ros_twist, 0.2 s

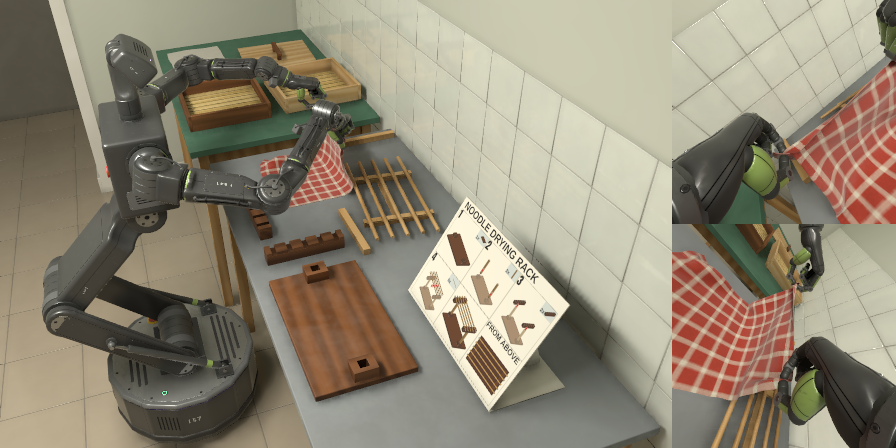R 628 -47 171, 38 -1 -93, 24 97 9, 0, tips 17 35 106, 20 49 107, 7 45 63, -10 43 56, -22 42 51. L 632 225 179, 35 -19 -92, -89 23 -38, 0, tips 17 -37 106, 19 -51 108, 6 -45 63, -10 -43 56, -22 -42 51. Base. Camera 61 -1750 1166, 24 77 -59, 95 -32 -3

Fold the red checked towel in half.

right_twist: {linear: {x: -0.173, y: 0.012, z: -0.048}, angular: {x: -0.01, y: -0.02, z: -0.05}}
right_gripper: {position: 0.000}
right_thumb: {thumb_x: 0.000, thumb_y: 0.000, thumb_z: 0.000}
right_index: {index_x: 0.000, index_y: 0.000, index_z: 0.000}
right_middle: {middle_x: 0.000, middle_y: 0.000, middle_z: 0.000}
right_ring: {ring_x: 0.000, ring_y: 0.000, ring_z: 0.000}
right_little: {little_x: 0.000, little_y: 0.000, little_z: 0.000}
left_twist: {linear: {x: -0.159, y: 0.015, z: -0.052}, angular: {x: -0.17, y: -0.02, z: 0.19}}
left_gripper: {position: 0.000}
left_thumb: {thumb_x: 0.000, thumb_y: 0.000, thumb_z: 0.000}
left_index: {index_x: 0.000, index_y: 0.000, index_z: 0.000}
left_middle: {middle_x: 0.000, middle_y: 0.000, middle_z: 0.000}
left_ring: {ring_x: 0.000, ring_y: 0.000, ring_z: 0.000}
left_little: {little_x: 0.000, little_y: 0.000, little_z: 0.000}
cmd_vel: {linear: {x: 0.000, y: 0.000}, angular: {z: 0.00}}
